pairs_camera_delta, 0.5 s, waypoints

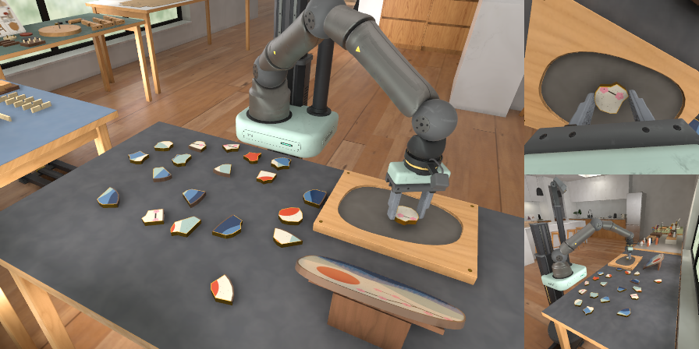R 319 84 793, -1 83 56, -100 3 -6, 54. Base. Camera 1339, 1 -83 -56

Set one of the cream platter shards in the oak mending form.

position x=-1 y=+5 z=+5 rotation rx=+0.0 ry=+0.1 rz=+0.0 grip=-10 | base forward=+0 left=+0 turn_left=+0.0
